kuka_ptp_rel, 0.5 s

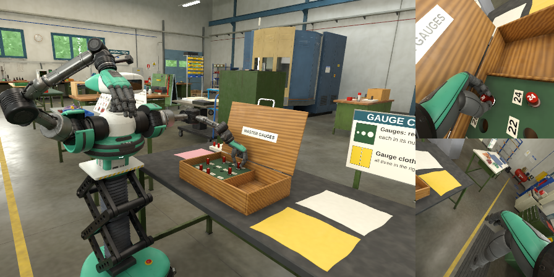R joints 144 52 -88 96 -84 98 -135, 470 -210 441, 0 0 -100, 100 0 0, 96, tips 15 -12 123, 21 106 124, 4 106 125, -13 107 122, -28 104 102. L joints 119 91 -113 114 55 -69 66, 486 465 86, 2 0 -100, -81 -59 -1, 9, tips 16 -33 124, 24 -56 125, 7 -58 125, -10 -43 56, -22 -42 51. Torso joints 224. Base. Camera 1242 -667 573, -64 73 -25, 75 66 3

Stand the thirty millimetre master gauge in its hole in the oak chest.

L: PTP_REL {A1 -0.03, A2 -0.03, A3 -0.02, A4 -0.10, A5 0.01, A6 0.08, A7 -0.04}
L: GRIP(12.0)
L: SET_thumb({thumb_x -1.8, thumb_y 17.1, thumb_z 5.1})
L: SET_index({index_x 1.8, index_y -8.4, index_z 2.2})
L: SET_middle({middle_x 0.7, middle_y -10.2, middle_z 4.4})
